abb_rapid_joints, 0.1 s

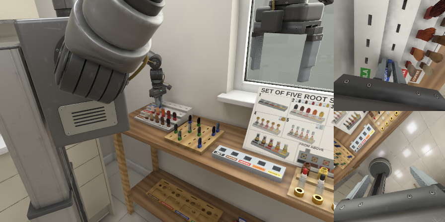R joints -30 140 50 117 -74 40 157, 430 -324 471, 0 0 -100, 0 -100 0, 110. L joints 87 62 -123 85 -55 1 -129, 458 539 66, 0 0 -100, -89 -45 0, 19. Torso joints 826. Base. Camera 54 -639 584, 33 85 -41, 92 -38 -6
T_ROB_R: MoveAbsJ [-29.6,139.9,50.2,117.4,-74.4,40.1,156.9], vmax, fine, tool0;
T_ROB_R: g_MoveTo 110.0;
T_ROB_L: MoveAbsJ [87.3,62.1,-122.7,85.2,-54.9,1.4,-129.5], vmax, fine, tool0;
T_ROB_L: g_MoveTo 19.1;
Set_torso [825.8];
Set_base [0.0,0.0,0.0];

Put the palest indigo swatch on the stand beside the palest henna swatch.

T_ROB_L: g_MoveTo 24.7;
